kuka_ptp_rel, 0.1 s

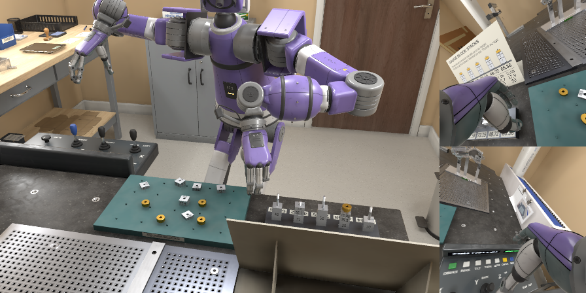R joints 124 96 -70 143 80 -91 61, 350 -332 272, 0 0 -100, 95 -30 0, 96, tips 15 -12 123, 21 106 124, 4 106 125, -13 107 122. L joints 91 67 -74 130 43 -97 98, 453 280 112, 0 0 -100, -78 -62 0, 31, tips 15 -23 125, 24 -69 125, 6 -70 125, -10 -40 66. Torso joints 444. Camera 1225 640 695, -76 -44 -48, -50 87 -1

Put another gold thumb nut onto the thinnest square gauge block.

L: PTP_REL {A1 -0.12, A2 -4.94, A3 -0.19, A4 -1.80, A5 -0.48, A6 -4.42, A7 3.74}
L: GRIP(23.4)
L: SET_middle({middle_x 0.0, middle_y 1.4, middle_z -0.5})
